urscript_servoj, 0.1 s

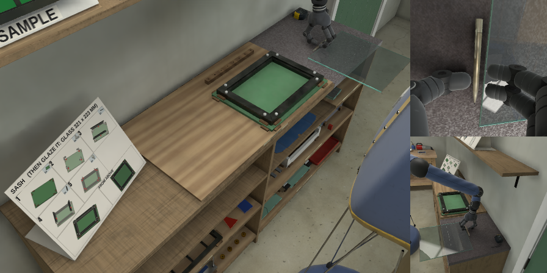R joints 90 70 -120 62 -75 14 -88, 593 -879 13, -21 3 -98, -96 16 21, 20, tips 0 -22 158, 15 21 160, -15 20 160. Torso joints 811. Base. Camera 163 823 1124, 37 -58 -73, -84 -54 0
servoj([1.5778, 1.2198, -2.1006, 1.0905, -1.3120, 0.2368, -1.5289])
rq_move(222)
set_thumb([0.000, -0.022, 0.158])
set_index([0.015, 0.021, 0.160])
set_middle([-0.015, 0.020, 0.160])
set_torso([0.811])
set_base([0.000, 0.000, 0.0000])

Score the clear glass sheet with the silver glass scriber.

servoj([1.5601, 1.2167, -2.0975, 1.0876, -1.2931, 0.2378, -1.5247])
rq_move(221)
set_index([0.015, 0.020, 0.161])
set_middle([-0.015, 0.021, 0.160])
set_base([0.000, 0.000, 0.0001])
